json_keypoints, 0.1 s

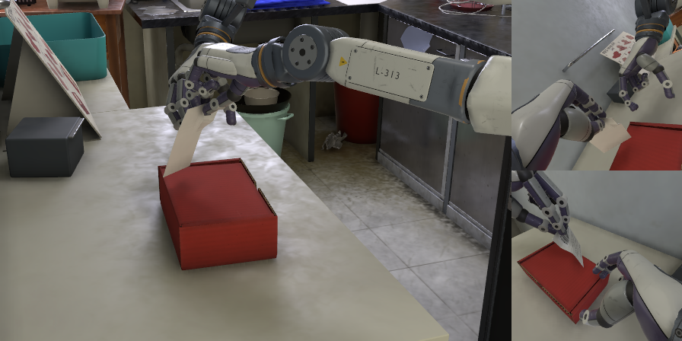R 501 -78 909, -16 53 -83, 94 33 3, 64, tips 15 7 124, 24 86 126, 6 86 125, -10 40 66, -21 39 60. L 527 32 975, 36 -41 -83, -52 66 -55, 0, tips 14 -41 124, 22 -54 127, 4 -55 125, -10 -40 66, -22 -39 59. Base. Camera 733 1047 1311, -24 -89 -39, -96 27 0
{"right": {"points": [520.3, -141.7, 1009.0, 461.1, -91.9, 908.1, 540.2, -64.0, 910.3], "thumb": [15.2, 7.3, 124.4], "index": [23.7, 86.3, 125.6], "middle": [6.4, 86.1, 125.3], "ring": [-9.8, 40.3, 65.9], "little": [-21.1, 38.7, 59.8]}, "left": {"points": [483.1, 81.6, 1075.6, 521.5, 38.4, 970.0, 531.8, 25.2, 981.0], "thumb": [13.8, -41.4, 123.6], "index": [22.2, -53.8, 126.5], "middle": [4.4, -55.5, 125.3], "ring": [-10.1, -39.9, 65.7], "little": [-21.5, -39.2, 59.5]}, "base": [0.0, 0.0, 0.000]}

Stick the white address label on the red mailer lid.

{"right": {"points": [520.0, -142.1, 1009.0, 461.1, -92.1, 908.1, 539.7, -64.4, 910.4], "thumb": [15.3, 7.4, 124.4], "index": [23.8, 86.4, 125.6], "middle": [6.3, 86.1, 125.3], "ring": [-9.8, 40.4, 65.9], "little": [-21.3, 39.2, 59.4]}, "left": {"points": [464.3, 77.9, 1066.8, 517.6, 36.2, 967.2, 529.0, 25.3, 980.0], "thumb": [13.9, -40.8, 123.5], "index": [21.7, -53.0, 125.9], "middle": [4.4, -54.9, 125.3], "ring": [-10.1, -40.0, 65.8], "little": [-20.6, -39.3, 58.8]}}
